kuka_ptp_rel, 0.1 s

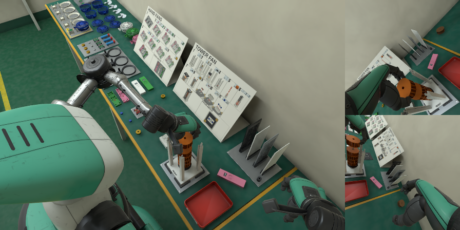R joints 116 89 -85 109 106 -76 -11, 448 -363 333, 0 0 -100, 84 54 1, 66, tips 15 6 124, 24 87 125, 7 87 125, -10 40 66, -21 39 60. L joints 104 30 -82 124 63 -96 77, 415 -1 263, 3 12 -99, -98 22 0, 48, tips 15 -14 124, 24 -77 125, 6 -78 125, -10 -41 58, -22 -41 52. Torso joints 245. Base. Camera 102 -333 985, 38 48 -79, 76 -65 -4

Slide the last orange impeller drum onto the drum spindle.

R: GRIP(66.7)
L: PTP_REL {A1 -0.12, A2 0.08, A3 -0.12, A4 0.03, A5 -0.17, A6 0.12, A7 -0.01}
L: GRIP(33.4)
